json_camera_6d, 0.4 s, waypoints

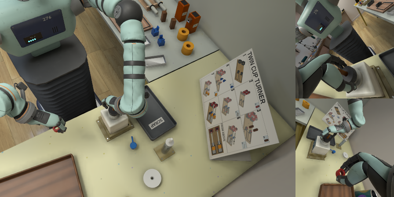R -307 96 744, -10 48 87, 98 20 0, 17, tips 13 24 104, 18 54 106, 4 52 105. L -135 44 894, -10 48 87, 84 51 -19, 50, tips 12 -8 105, 18 -71 105, 4 -71 105. Base. Camera 973, 10 -48 -87
{"right": {"position": [-0.307, 0.096, 0.744], "rotation": [0.171, -0.856, 0.488, 0.980, 0.197, 0.002], "gripper": 0.017, "thumb": [0.013, 0.024, 0.104], "index": [0.018, 0.054, 0.106], "middle": [0.004, 0.052, 0.105]}, "left": {"position": [-0.135, 0.044, 0.894], "rotation": [0.539, -0.710, 0.453, 0.837, 0.514, -0.189], "gripper": 0.050, "thumb": [0.012, -0.008, 0.105], "index": [0.018, -0.071, 0.105], "middle": [0.004, -0.071, 0.105]}, "base": [0.000, 0.000, 0.000]}

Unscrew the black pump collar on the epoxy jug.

{"right": {"position": [-0.306, 0.095, 0.745], "rotation": [0.171, -0.856, 0.488, 0.980, 0.197, 0.002], "gripper": 0.003, "thumb": [0.013, 0.035, 0.101], "index": [0.017, 0.046, 0.103], "middle": [0.004, 0.049, 0.104]}, "left": {"position": [-0.135, 0.043, 0.895], "rotation": [0.536, -0.712, 0.453, 0.838, 0.513, -0.186], "gripper": 0.042, "thumb": [0.012, -0.012, 0.105], "index": [0.018, -0.066, 0.105], "middle": [0.004, -0.066, 0.105]}, "base": [0.000, 0.001, -0.001]}
